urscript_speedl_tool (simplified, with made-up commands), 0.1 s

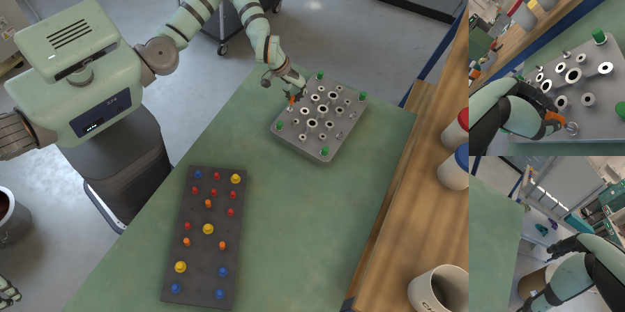R -375 573 115, 0 100 0, 51 0 -86, 81, tips 13 -10 103, 18 89 104, 3 90 105. L 190 805 694, -1 100 0, -100 -1 6, 5, tips 13 -31 104, 20 -50 105, 4 -49 105. Base. Camera 908, 1 86 51, 100 -1 0

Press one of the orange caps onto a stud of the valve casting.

right: speedl(in_tool([0.000, 0.000, 0.000, 0.00, 0.00, 0.00]), a=5)
right: rq_move(0)
right: set_thumb([0.000, 0.000, 0.000])
right: set_index([0.000, 0.000, 0.000])
right: set_middle([0.000, 0.000, 0.000])
left: speedl(in_tool([-0.009, -0.003, 0.003, 0.00, 0.00, 0.00]), a=5)
left: rq_move(255)
left: set_thumb([-0.007, 0.032, 0.014])
left: set_index([0.000, 0.000, 0.000])
left: set_middle([0.003, -0.014, 0.006])
set_base([0.000, 0.000, 0.00])
